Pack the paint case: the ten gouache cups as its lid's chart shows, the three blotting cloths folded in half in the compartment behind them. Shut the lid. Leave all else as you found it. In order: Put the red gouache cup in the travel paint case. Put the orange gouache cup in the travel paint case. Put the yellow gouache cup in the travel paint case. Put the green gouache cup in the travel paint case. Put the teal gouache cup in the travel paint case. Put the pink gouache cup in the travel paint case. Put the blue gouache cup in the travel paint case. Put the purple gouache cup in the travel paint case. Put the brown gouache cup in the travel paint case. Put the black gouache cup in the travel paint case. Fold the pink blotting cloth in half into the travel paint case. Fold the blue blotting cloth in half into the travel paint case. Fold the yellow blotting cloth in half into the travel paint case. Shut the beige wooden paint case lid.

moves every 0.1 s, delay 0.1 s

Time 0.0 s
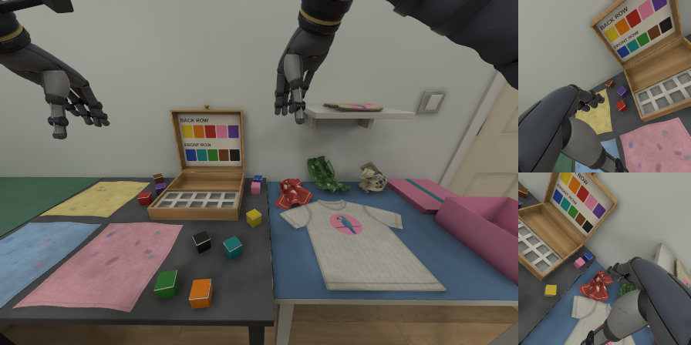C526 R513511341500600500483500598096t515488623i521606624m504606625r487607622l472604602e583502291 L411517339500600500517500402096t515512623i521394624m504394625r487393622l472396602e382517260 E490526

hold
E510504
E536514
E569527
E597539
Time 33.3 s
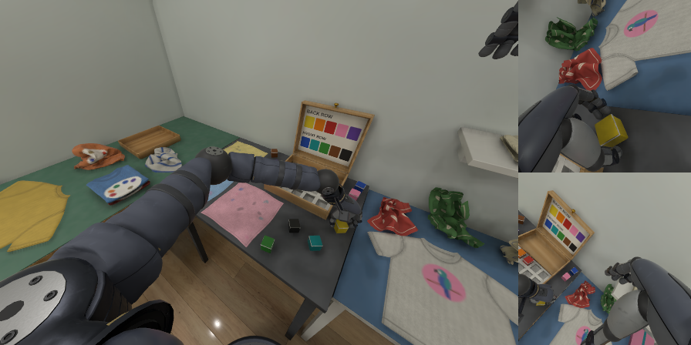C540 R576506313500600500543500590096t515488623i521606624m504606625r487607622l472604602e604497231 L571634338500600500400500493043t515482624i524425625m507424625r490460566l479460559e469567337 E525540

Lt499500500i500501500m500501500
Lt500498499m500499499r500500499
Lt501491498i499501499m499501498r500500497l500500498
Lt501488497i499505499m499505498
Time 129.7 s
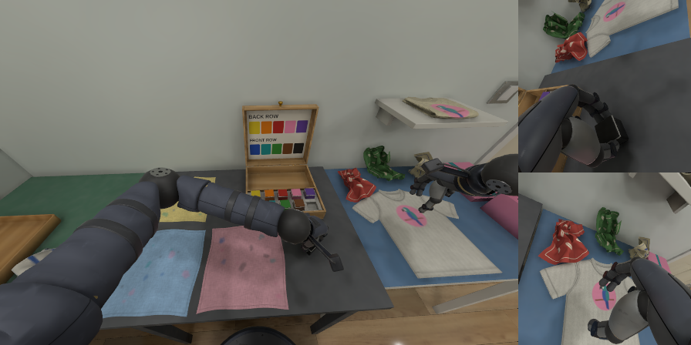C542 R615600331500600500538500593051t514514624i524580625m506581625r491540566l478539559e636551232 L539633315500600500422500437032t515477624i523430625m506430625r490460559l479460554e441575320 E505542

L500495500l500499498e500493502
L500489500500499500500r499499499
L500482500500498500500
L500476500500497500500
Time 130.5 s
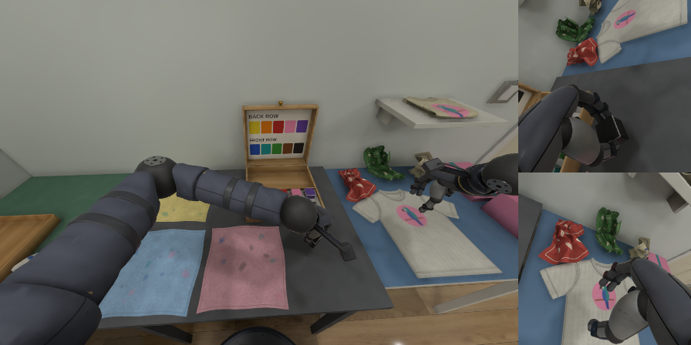C542 R615600331500600500538500593051t514514624i524580625m506581625r491540566l478539559e636551232 L539619315500600500426500433032t515476624i524430625m506430625r490458556l478458551e442567321 E505542

L503473511500490500500e509485501
L505481518500486500500e510487501
L506490522500484500500e513492500
L506496524500484500500
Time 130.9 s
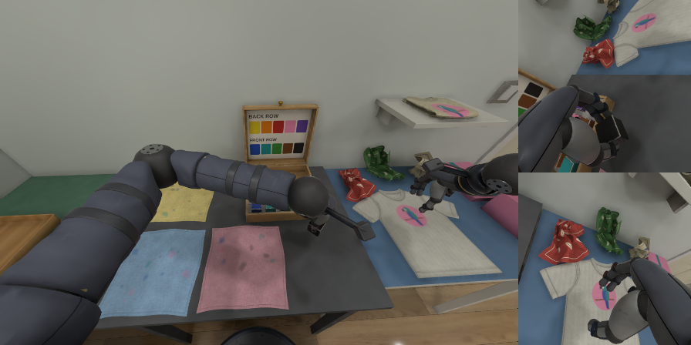C542 R615599331500600500538500593051t514514624i524580625m506581625r491540566l478539559e636551232 L540608319500600500436500423031t515476624i524430625m506430625r490457556l478458551e445559322 E505542

L506499524500484500500
L506500525500483500500
L507500525500483500500
L507500525501484500500
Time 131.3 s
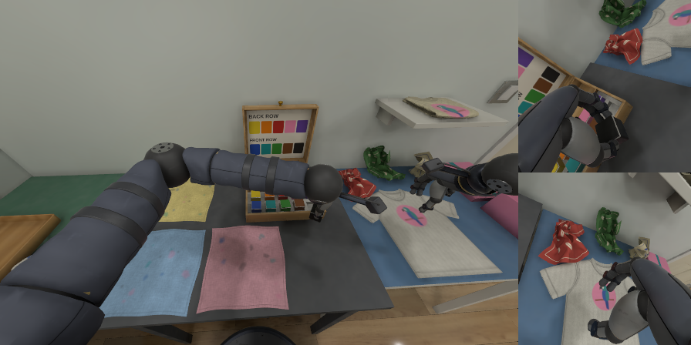C542 R615600331500600500538500593051t514514624i524580625m506581625r491540566l478539559e636551232 L543607331500600500460500409031t515476624i524430625m506430625r490457556l478458551e453559321 E505542

L507500525501484500500
L506500524500484500500
L506499524500484500500
L506501525501484500500e522498495
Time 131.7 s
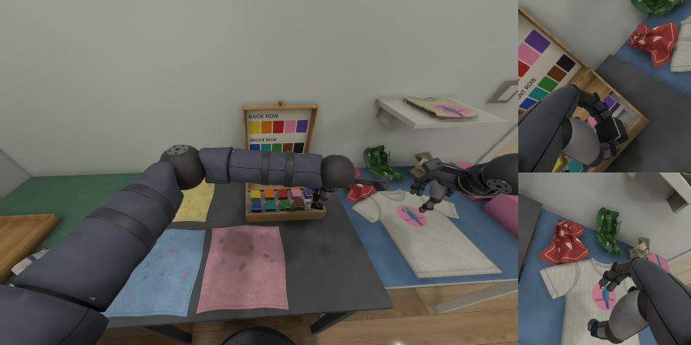C542 R615600331500600500538500593051t514514624i524580625m506581625r491540566l478539559e636551232 L546607340500600500480500402031t515476624i524430625m506430625r490457556l478458551e459560320 E505542

L507506524501484500500e522498494
L506512519501487500500
L503518511500492500500
L500520504
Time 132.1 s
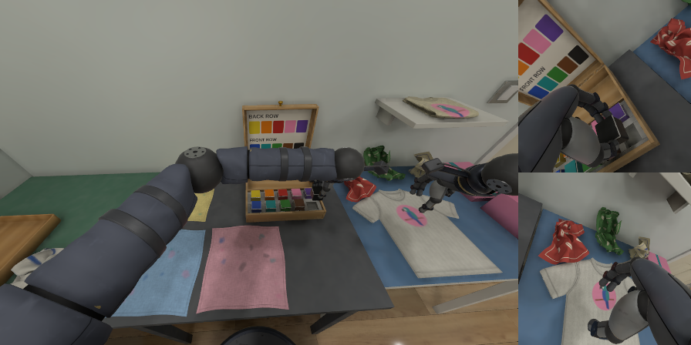C542 R615600330500600500538500593051t514514624i524580625m506581625r491540566l478539559e636551232 L549610350500600500502500400031t515476624i524430625m506430625r490457556l478458551e468560318 E505542

L499519501
L500514500
L500509500
L500505499
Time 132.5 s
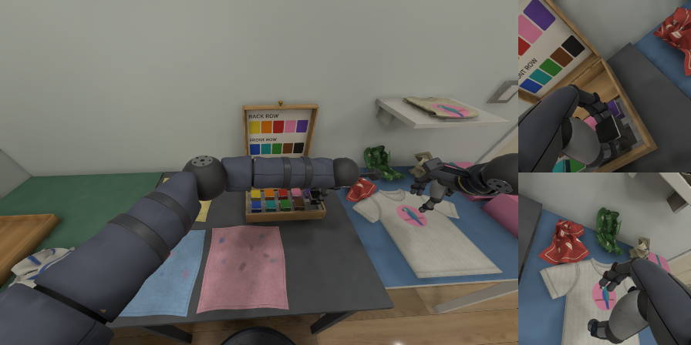C542 R615600330500600500538500593051t514514624i524580625m506581625r491540566l478539559e636551232 L549618352500600500505500400031t515476624i524430625m506430625r490457556l478458551e470565317 E505542

hold
hold
hold
L500500500
L500502500
